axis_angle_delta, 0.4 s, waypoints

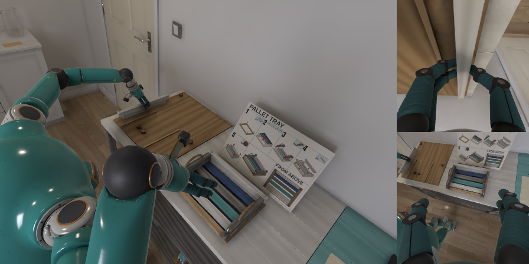R 283 -324 1258, 63 25 -73, 31 -95 -6, 126, tips 0 -75 146, 12 74 147, -12 74 147. L 641 428 869, 41 -1 -91, 1 100 0, 17, tips 0 17 146, 12 -16 147, -12 -16 147. Base. Camera 47 -573 1683, 55 51 -66, 74 -67 10

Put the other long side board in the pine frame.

right position: 0.0 0.0 0.0
left position: 0.1 0.0 0.9; gripper: 0.0; thumb: 0.0 -2.3 -1.1; index: 0.0 1.8 -0.8; middle: 0.0 2.0 -0.8
base: 0.0 0.0 0.0
